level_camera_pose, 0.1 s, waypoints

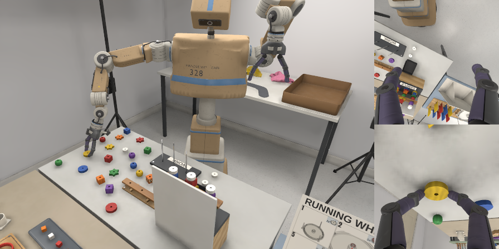R -522 812 1125, -36 90 -24, 56 0 -83, 41, tips 0 -30 146, 0 28 146. L 336 346 1002, 0 100 -3, 99 0 -11, 126, tips 0 75 146, 0 -74 147. Base. Camera 1630, 1 49 87, 100 -1 0
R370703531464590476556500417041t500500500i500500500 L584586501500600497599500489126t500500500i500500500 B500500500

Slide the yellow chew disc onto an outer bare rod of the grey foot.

R370702531464590476556500417025t500516496i500478494 L584586501499600497599500489126
